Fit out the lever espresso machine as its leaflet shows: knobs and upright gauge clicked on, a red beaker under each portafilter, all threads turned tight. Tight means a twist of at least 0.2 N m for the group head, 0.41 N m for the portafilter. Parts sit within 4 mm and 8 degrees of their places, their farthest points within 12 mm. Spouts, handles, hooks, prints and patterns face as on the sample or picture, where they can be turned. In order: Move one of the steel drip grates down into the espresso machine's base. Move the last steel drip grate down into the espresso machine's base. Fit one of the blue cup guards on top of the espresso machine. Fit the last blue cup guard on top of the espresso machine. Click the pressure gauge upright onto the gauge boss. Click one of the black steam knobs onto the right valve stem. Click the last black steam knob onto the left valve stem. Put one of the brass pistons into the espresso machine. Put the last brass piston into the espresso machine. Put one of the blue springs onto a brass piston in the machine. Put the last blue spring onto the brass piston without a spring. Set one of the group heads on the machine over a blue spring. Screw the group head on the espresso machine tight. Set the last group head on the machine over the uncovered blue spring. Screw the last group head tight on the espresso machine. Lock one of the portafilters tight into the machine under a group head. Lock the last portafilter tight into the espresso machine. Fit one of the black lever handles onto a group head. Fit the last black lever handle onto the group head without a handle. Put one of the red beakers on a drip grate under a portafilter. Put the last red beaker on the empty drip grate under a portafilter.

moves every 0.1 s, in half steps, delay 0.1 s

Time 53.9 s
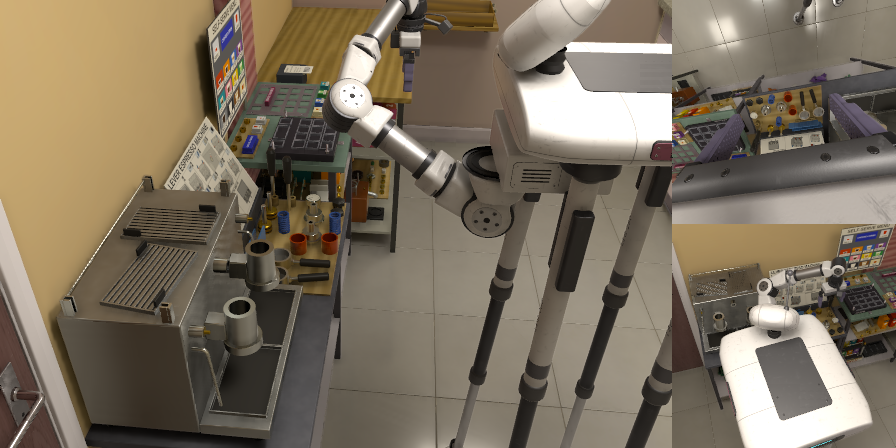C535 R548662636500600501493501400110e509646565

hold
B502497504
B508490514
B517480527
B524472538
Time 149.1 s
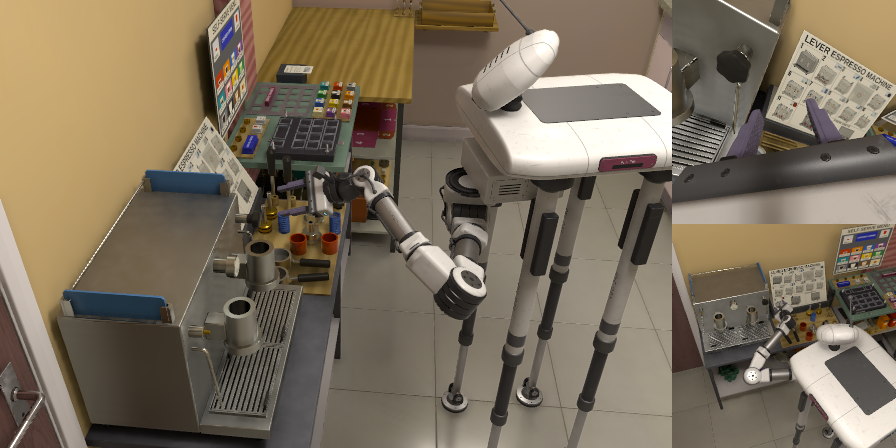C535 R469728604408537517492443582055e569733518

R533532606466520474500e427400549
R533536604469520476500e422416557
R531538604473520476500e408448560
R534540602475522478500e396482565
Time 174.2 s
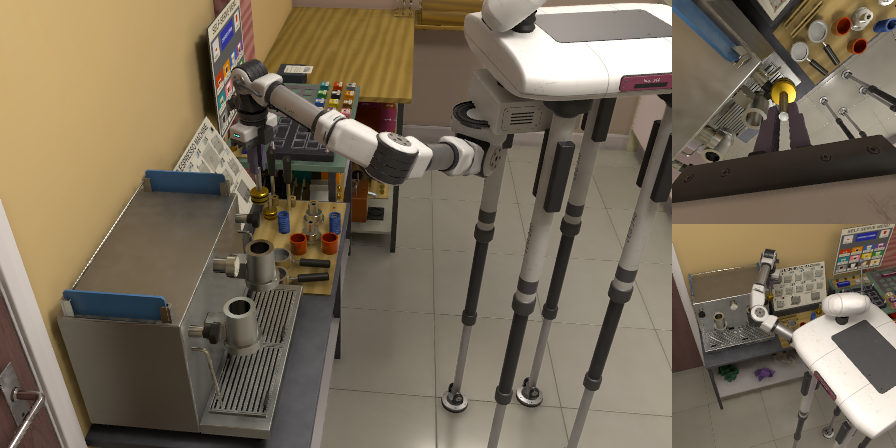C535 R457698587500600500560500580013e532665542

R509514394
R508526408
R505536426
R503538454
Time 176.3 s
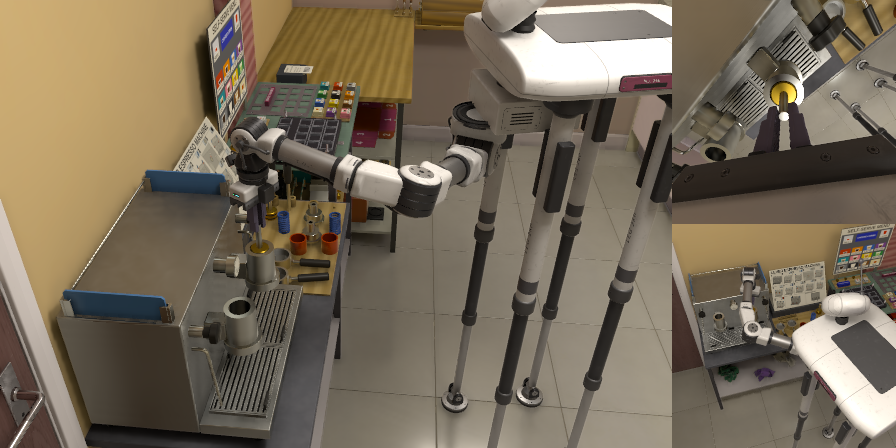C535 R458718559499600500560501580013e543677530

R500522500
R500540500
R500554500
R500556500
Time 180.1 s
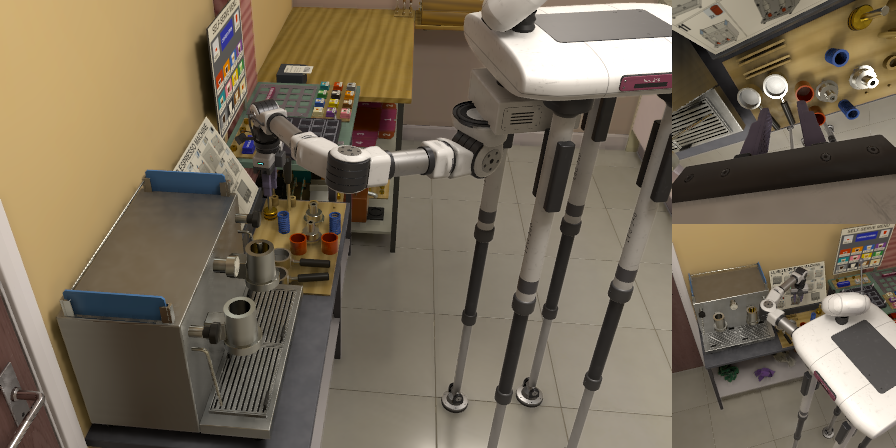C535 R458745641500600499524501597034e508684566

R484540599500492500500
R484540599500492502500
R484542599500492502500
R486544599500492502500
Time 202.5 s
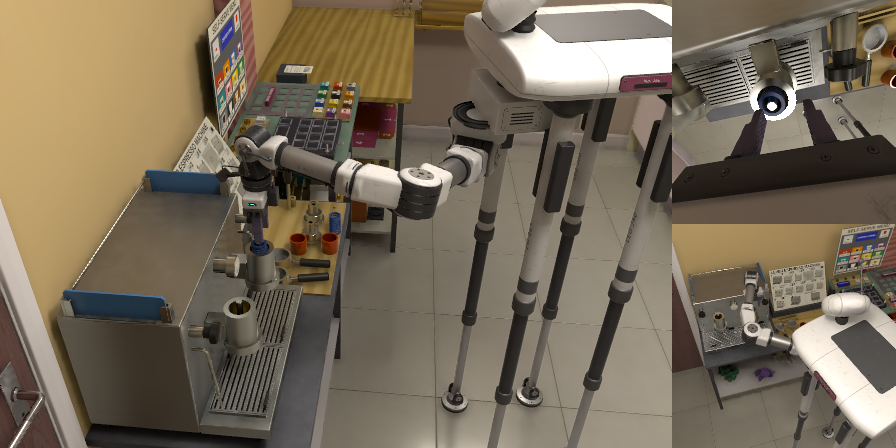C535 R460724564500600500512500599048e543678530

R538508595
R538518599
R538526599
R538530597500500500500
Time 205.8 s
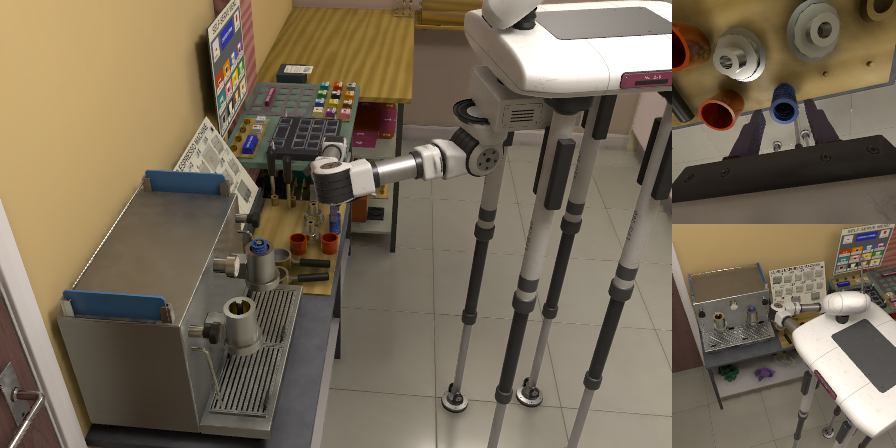C535 R503785669500600500512500599051e502703581

hold
R500500500
R498500498500500500460
R498500498500500500460
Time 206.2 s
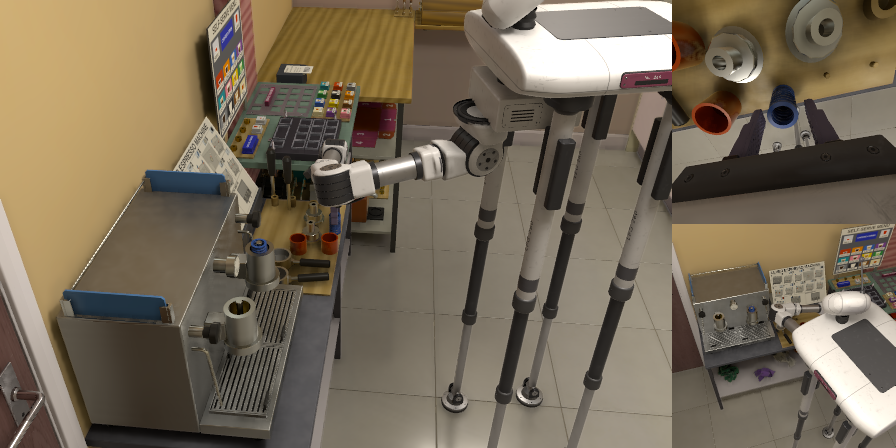C535 R503787669500600500512500599051e502704581

R500500500500500500460
R500500500500500500460
R500500500500500500490
R500500500500500500490
R500500500500500500490
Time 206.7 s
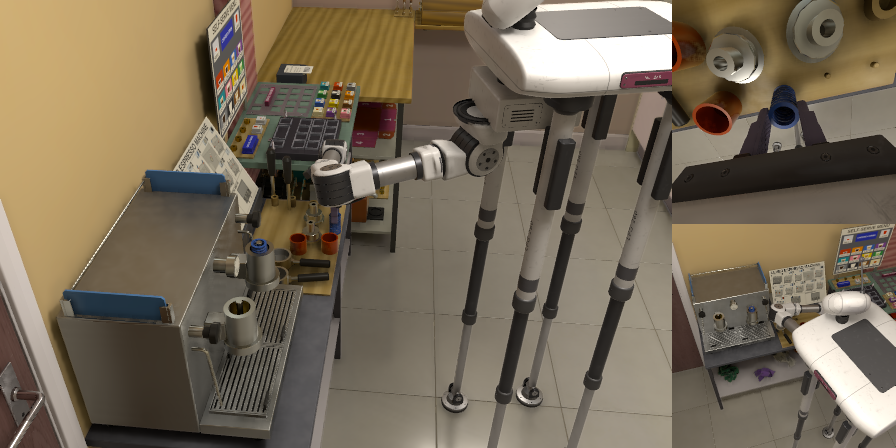C535 R503787669500600500512500599034e502704581

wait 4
R500478498
R498456494
R494440474
R487434449e518468445
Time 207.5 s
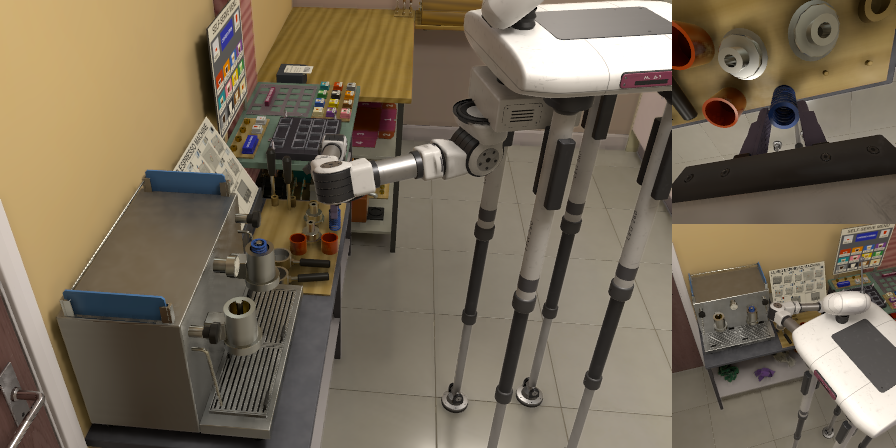C535 R503781668500600501512499599034e502701580

R481434427
R478436412
R476438404
R478446402
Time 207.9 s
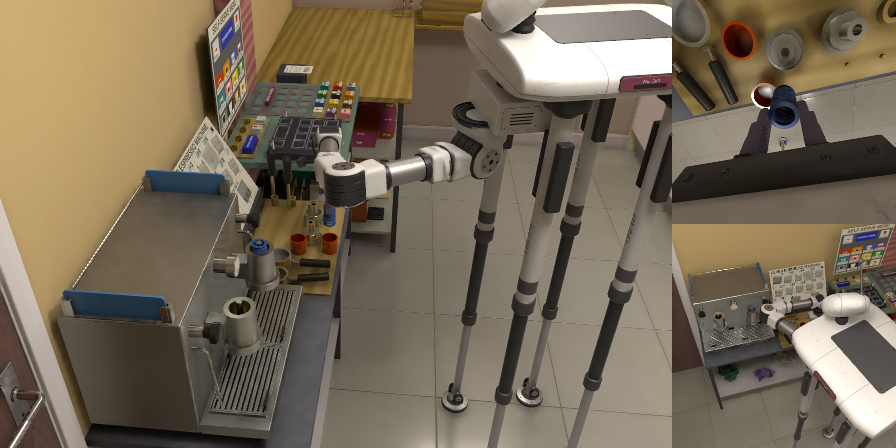C535 R498768651500600501512499599034e508694565

R478448402
R478448400
R480448401
R480450401
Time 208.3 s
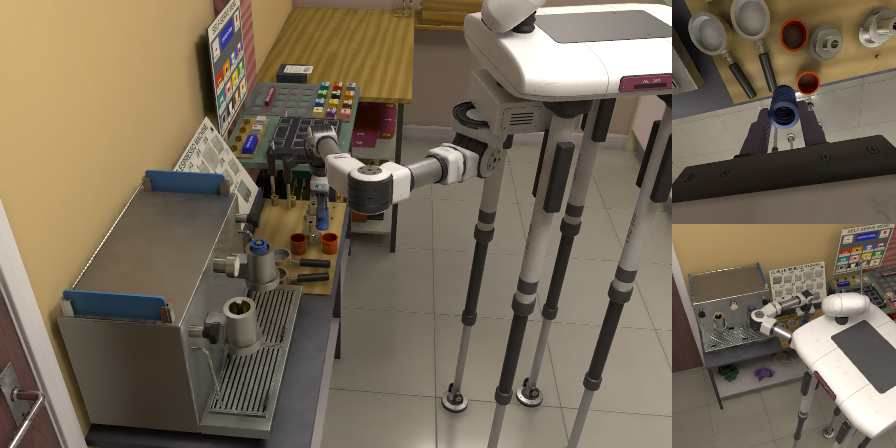C535 R494756630500600501512500599034e521686547

R478448400
R480448401
R482448401
R482448401e567486460
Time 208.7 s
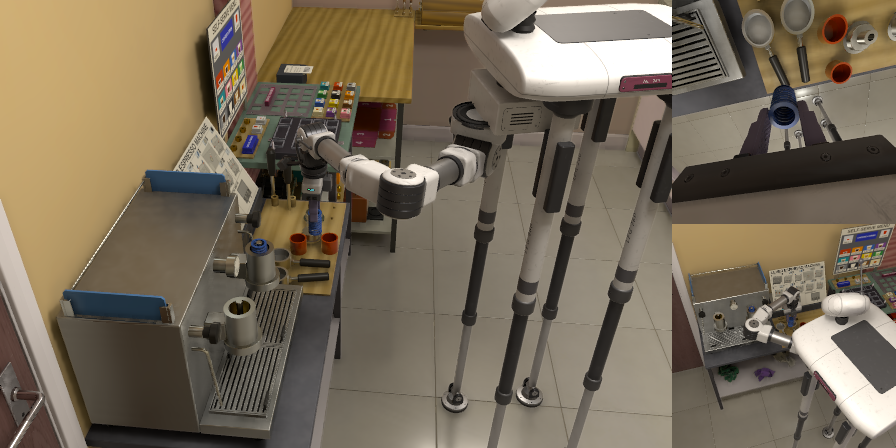C535 R489745609500600501512500599034e536680534

R482446401e562490466
R482448401500500498500
R480448401
R478450400
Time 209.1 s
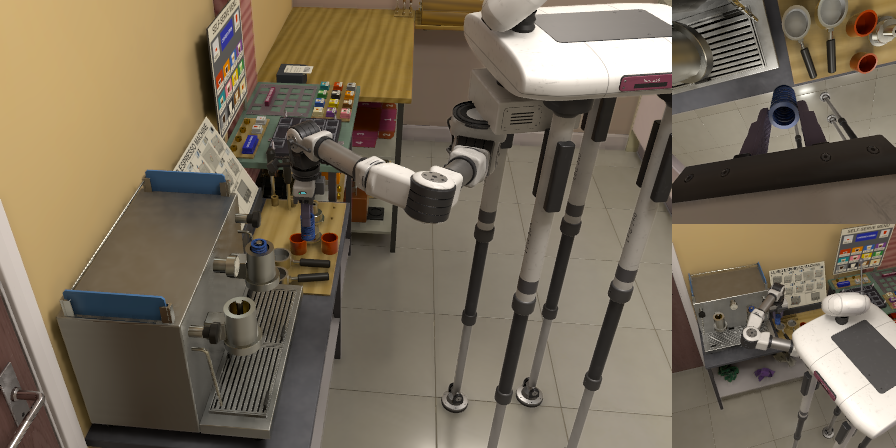C535 R485734588500600501512499599034e550677526

R476450400
R474452400
R472454402
R468458400
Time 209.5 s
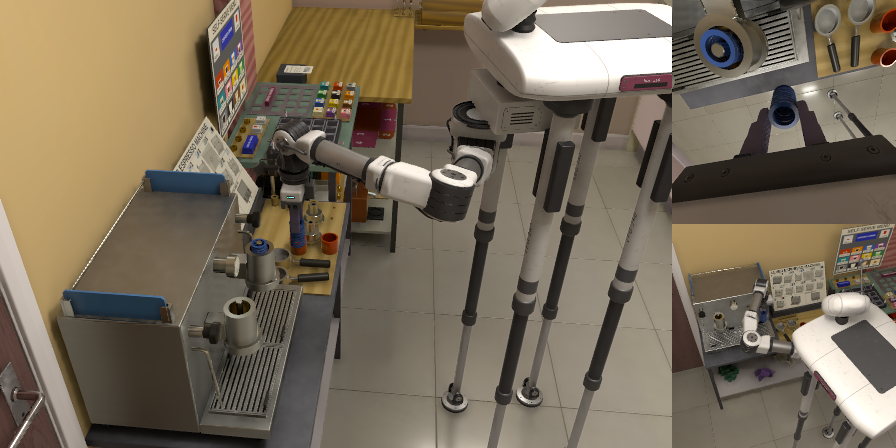C535 R479724567500600501512499599034e558674523

R464460400
R462462401
R460464401500500500500
R458468401
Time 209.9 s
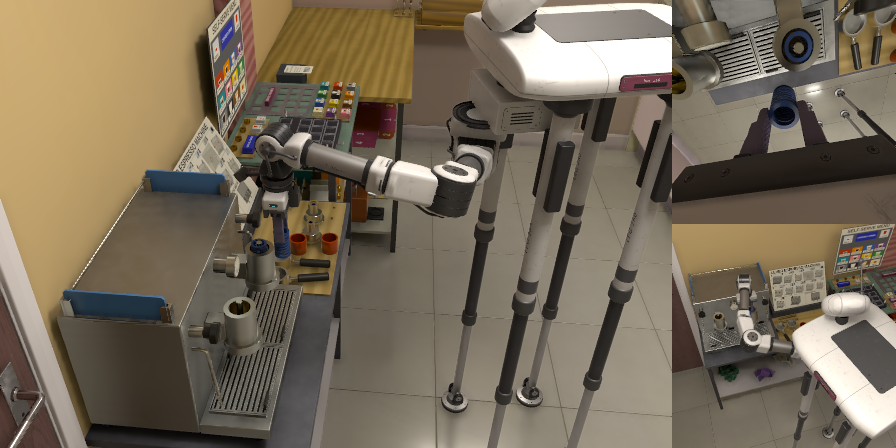C535 R471715545500600501512499599034e558672524

R454472401
R452474401
R450480401
R450488405
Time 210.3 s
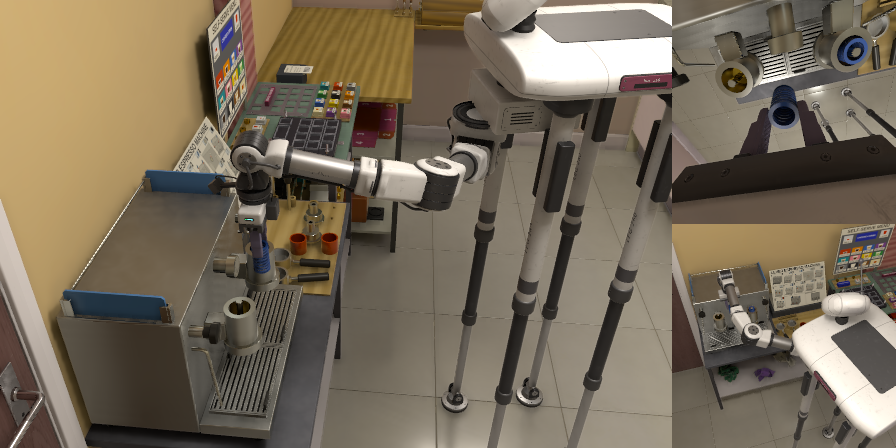C535 R461709524501600501512499599034e551671528

R457500419
R466510440
R478522463
R487528483
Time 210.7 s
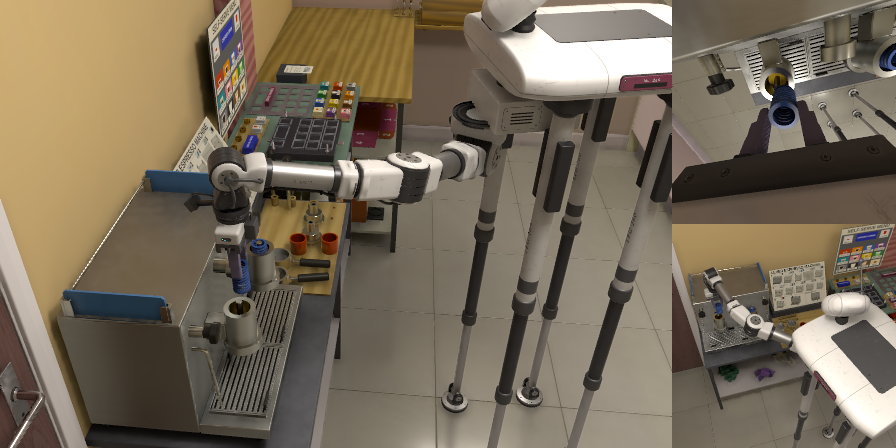C535 R453709508500600501512499599034e537672535

R494520496
R498508500
hold
hold
R498518498502500502500
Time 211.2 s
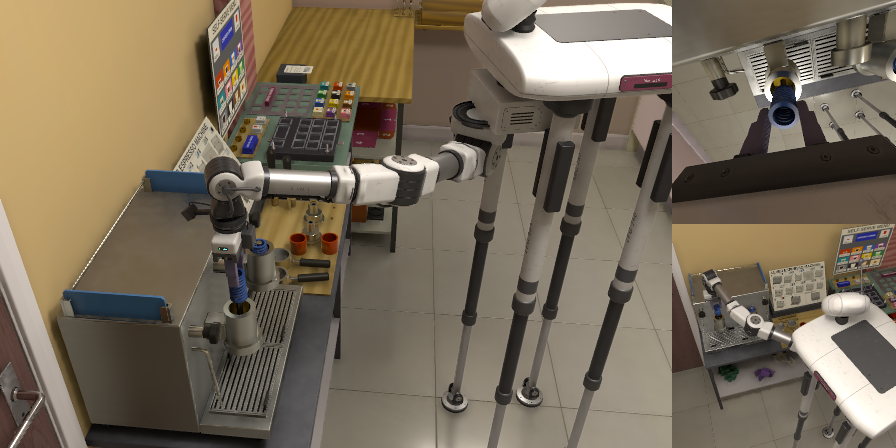C535 R452713507500600500512500599034e536674536

R498538498
R500552498
R500554500
R500554500
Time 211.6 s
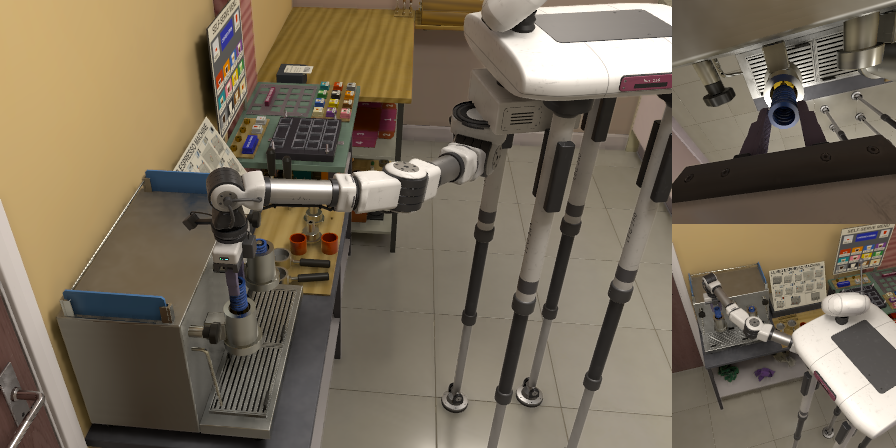C535 R452719507499600501512499599034e537677534

R500552500
R500540500
R500528500500500500513
R500514500
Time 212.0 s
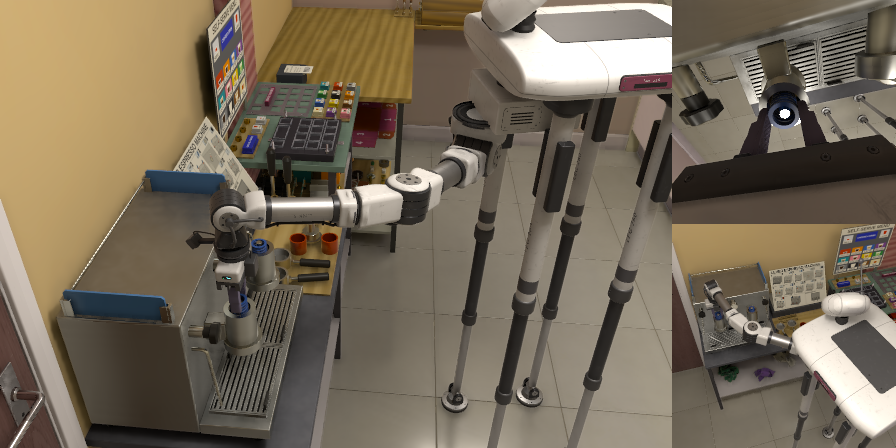C535 R452730507499600501512499599034e539682532

hold
hold
hold
hold
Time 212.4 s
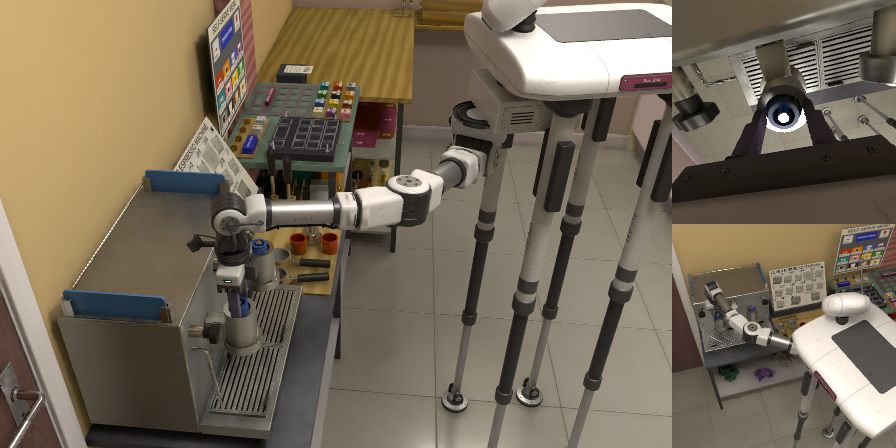C535 R452732507499600501512499599047e539683531

R500484500
R502468506500498500497
R508464531500494500500
R517474555500490500500
R521480578500486500500
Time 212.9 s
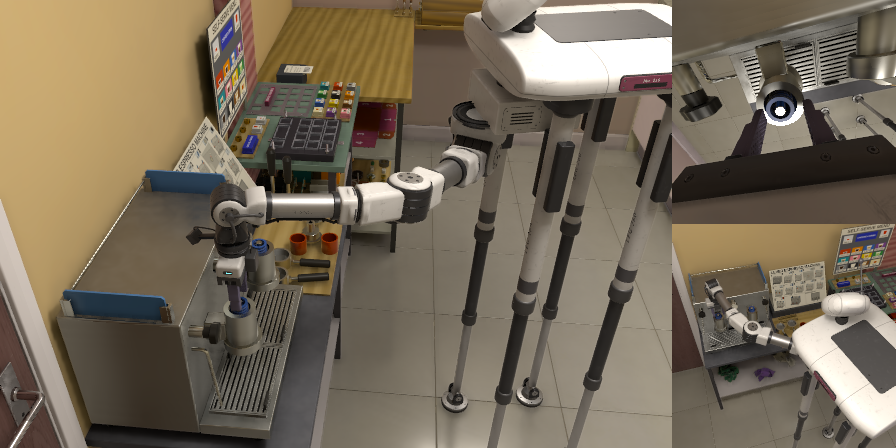C535 R453727510499600501510499600044e540680531

R524484594500484500500
R525488604500482498500
R525492606500480498500e525498490
R525496608500480500500e514498493
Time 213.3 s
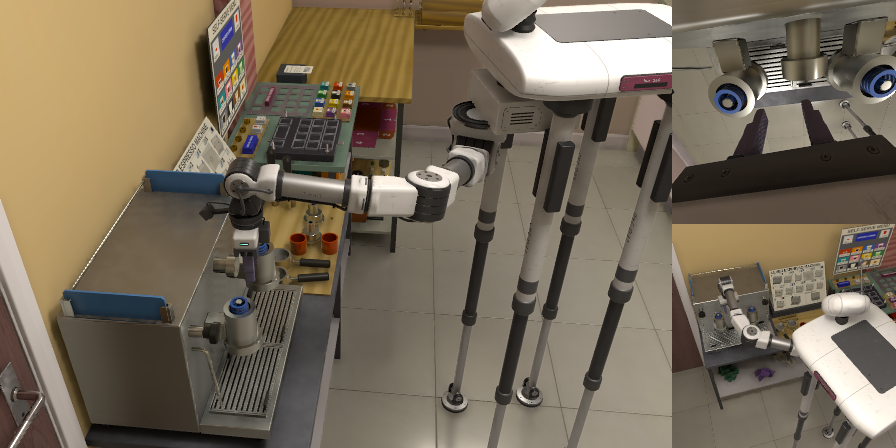C535 R458723528499600500498500600044e548677527

R525500606502480500500
R523502608502480500500
R521508608500480498500
R517514607500480498500
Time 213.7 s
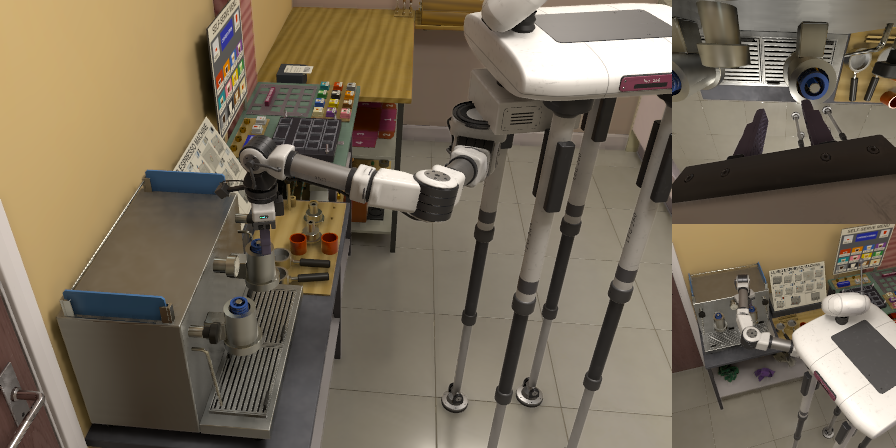C535 R464723551499600500484500599044e551676526

R517520605502478500500
R515524603502478500500
R513528603500478500500
R511534603500478500500
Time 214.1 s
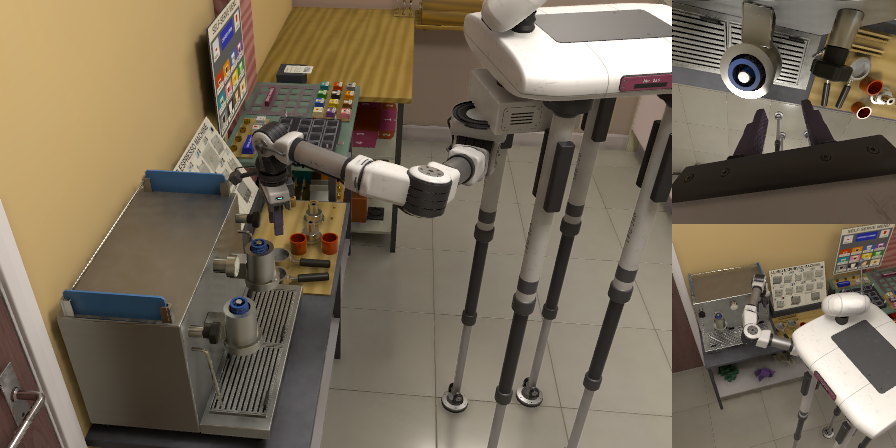C535 R468727573499600500468499595044e547675528

R511540603500476500500
R512542601502476500500
R510544599500478500500
R508546597500478500500
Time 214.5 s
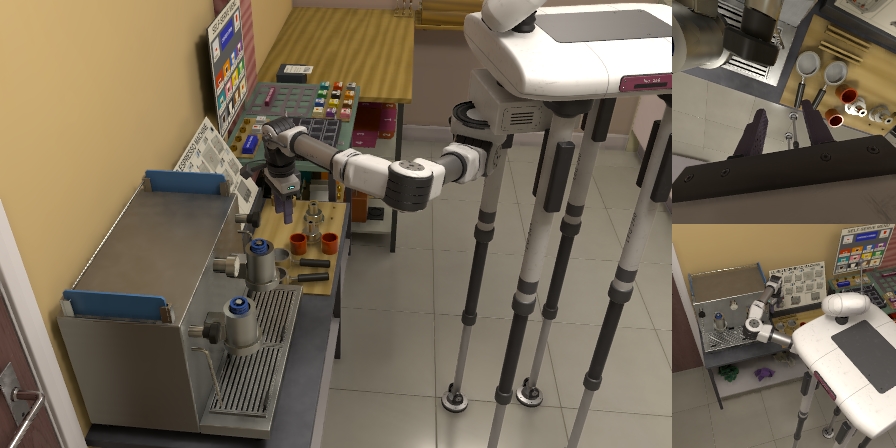C535 R471735595499600500453500588044e538675534

R510548597500476500500
R512548597502476500500e445520545
R512546597502478500500e445524549
R512546597500478500500e444522555
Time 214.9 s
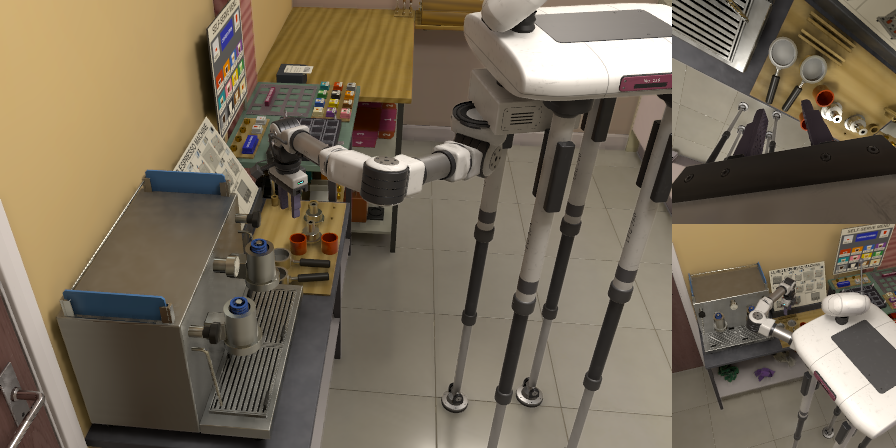C535 R473745616500600500439500579044e526678543

R514544599500478500500
R516544599500478500500
R516542599500478502500
R516542597500478502500
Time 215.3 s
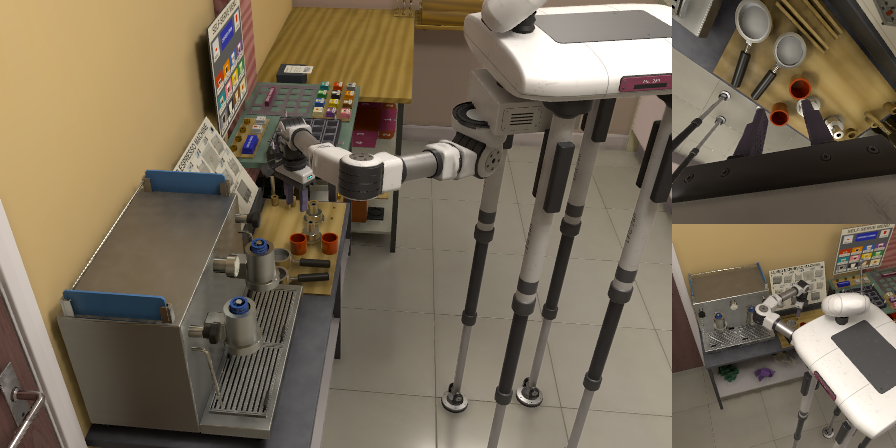C535 R477755637500600500427500568044e515682556

R518542599502478500500
R518540599502478500500
R518540597500478500500
R520542597500478500500
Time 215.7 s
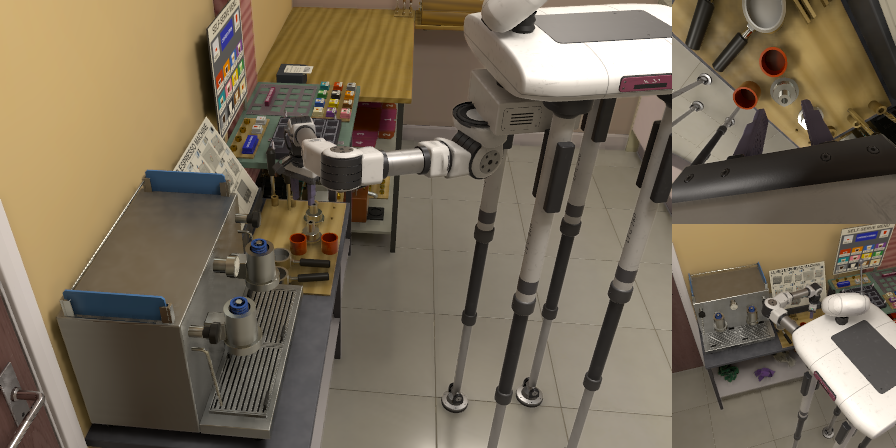C535 R481764658500600500416500555044e505687572

R520544597500478500500
R518542587500482502500
R516538571500486502500
R511534547502490500500
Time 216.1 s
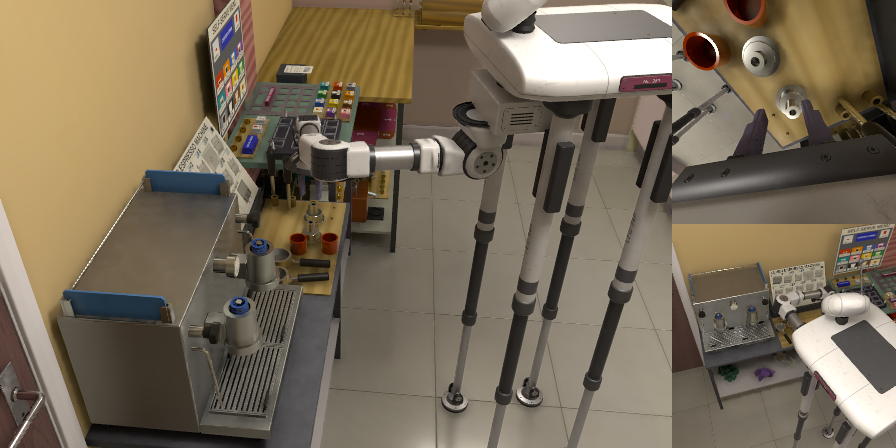C535 R485773678500600500409500541044e499692591

R504528524502494500500
R499518508
hold
hold
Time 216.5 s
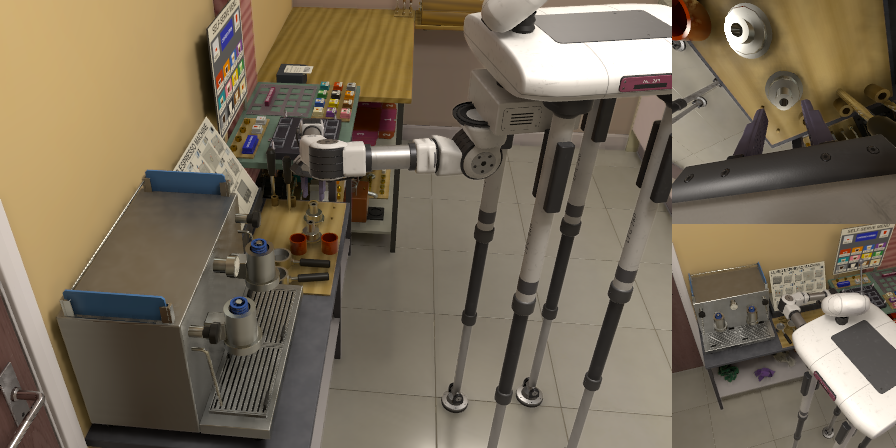C535 R486779685500600500407500537044e499696598

hold
hold
R500516498
R500534498
R500542500
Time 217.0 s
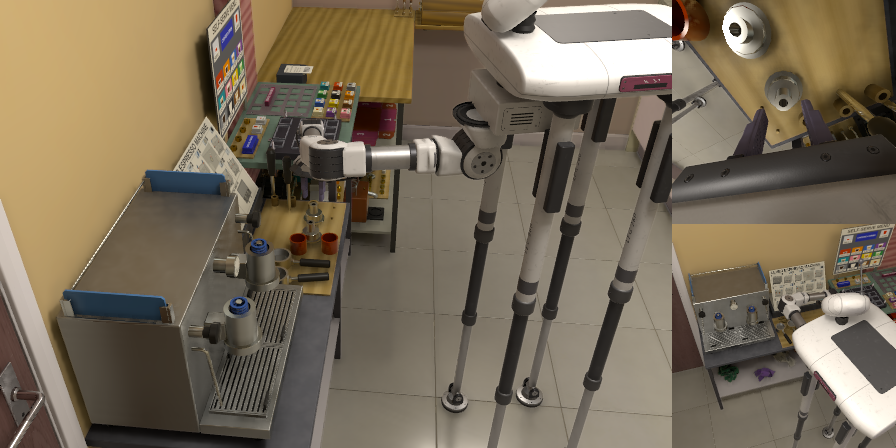C535 R486780684500600500407500537044e499697598

R500542500
R500538498
R500530500
R500516500
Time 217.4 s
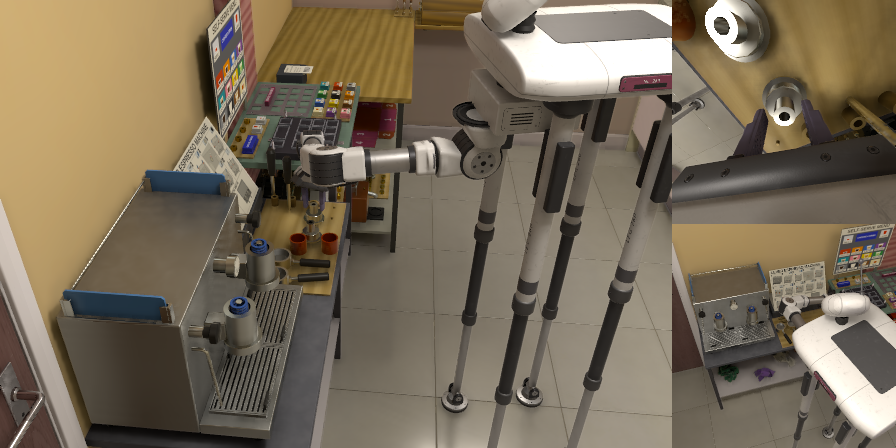C535 R486789684500600500407500537044e499702599

R500506500
hold
R500500500500500500460
R500500500500500500460
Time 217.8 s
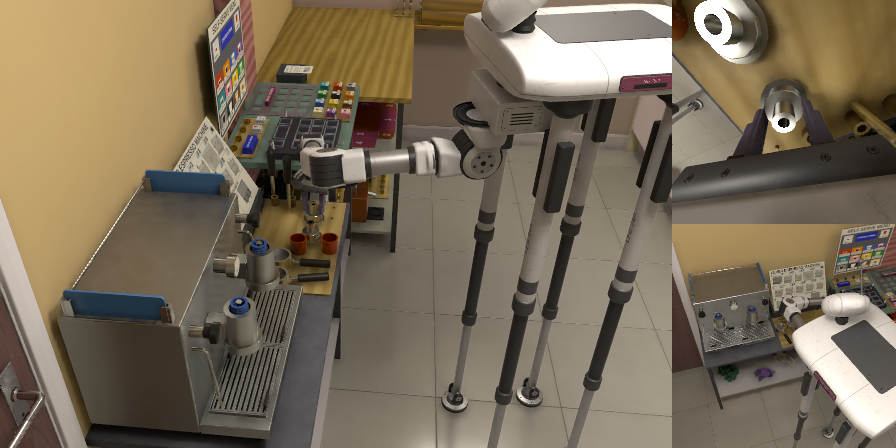C535 R486791684500600500407500537044e499703599

R500500500500500500460
R500500500500500500465
hold
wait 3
R500478498
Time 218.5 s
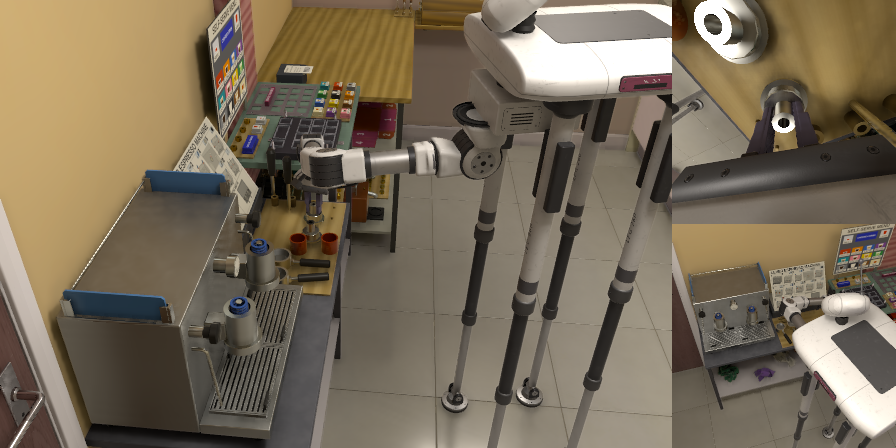C535 R486791684500600500407500537023e499703599

R498456494
R495436478500494500500
R491428457500490500500e505466452
R486426437500486500500
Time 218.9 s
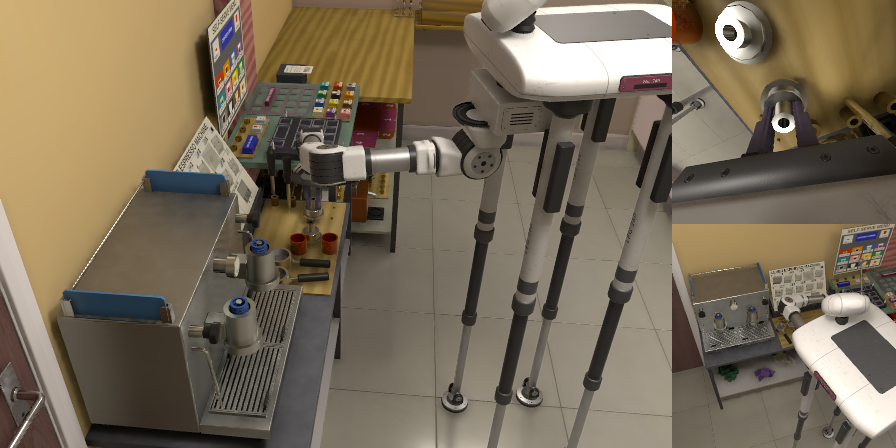C535 R486783682500600500406500535023e499698596

R483428425500482500500
R483432417500480500500
R483436415500480500500
R486438413500478500500
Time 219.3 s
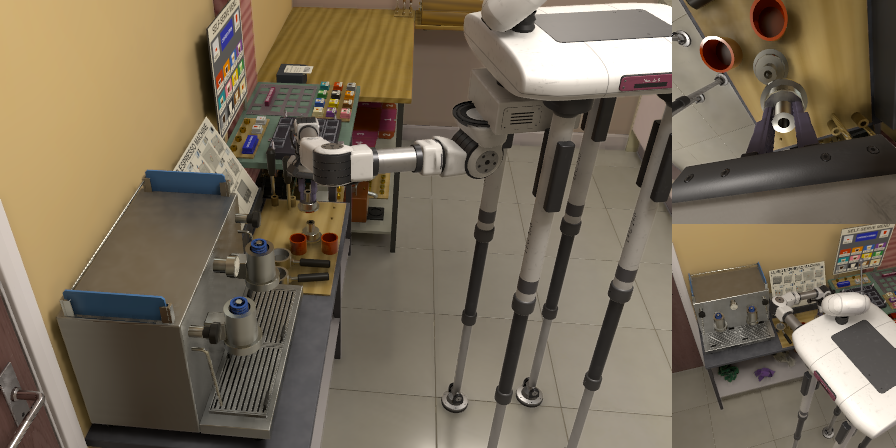C535 R482768667499600500403499524023e502690580

R486438413498478498500
R488436411498480500500
R490436411500480500500
R492436413500478500500
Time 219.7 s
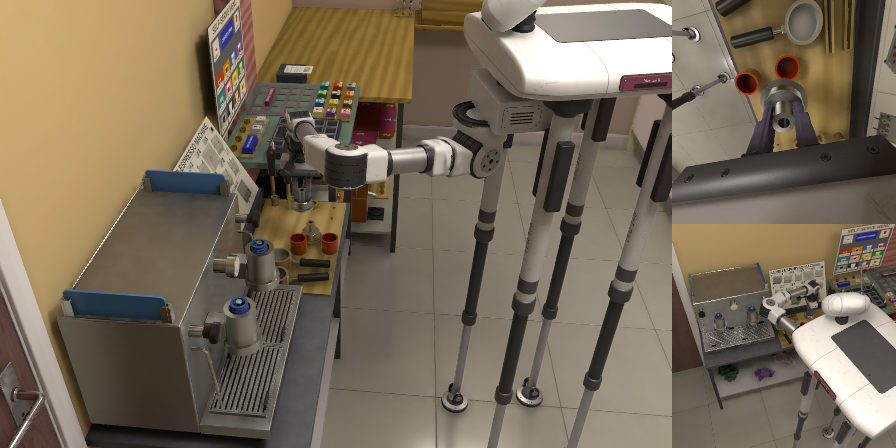C535 R479755649500600500400500508023e510681564

R492436413500478500500
R494436413500478500500
R494434413500480500500
R494434413500480500500e555476451
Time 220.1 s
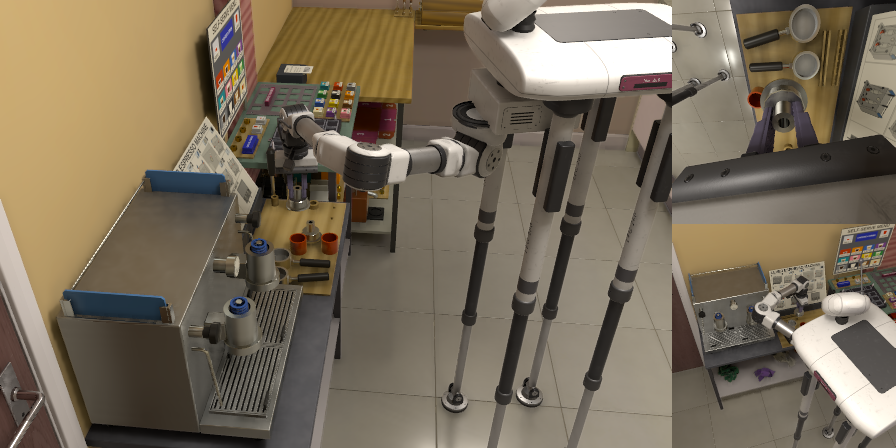C535 R477742630499600500400499492023e521674550

R494436413500478500500
R492440411500478498500
R490440409500478500500
R486444409500478500500
